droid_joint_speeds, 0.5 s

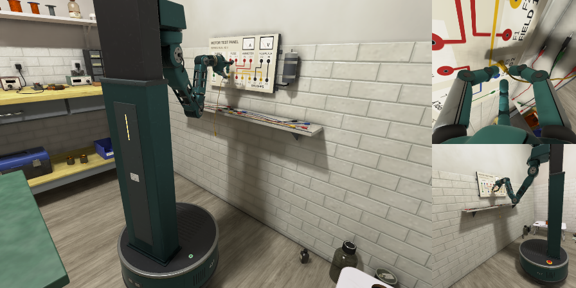R joints -4 31 135 -21 -74 -154, 610 -12 1026, 83 -1 -56, -51 43 -75, 22, tips 0 -19 153, 17 10 153, -17 10 152. Torso joints 501. Base. Camera -708 -665 1133, 82 44 -37, 48 -88 1

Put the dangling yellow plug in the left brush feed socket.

[0.43, 0.08, 0.23, 0.42, -0.85, 0.78, 0.81, 0.000, 0.000, 0.000, 0.002, 0.002, 0.000, -0.002, 0.000, 0.000, 0.000, 0.000, 0.000, 0.000]
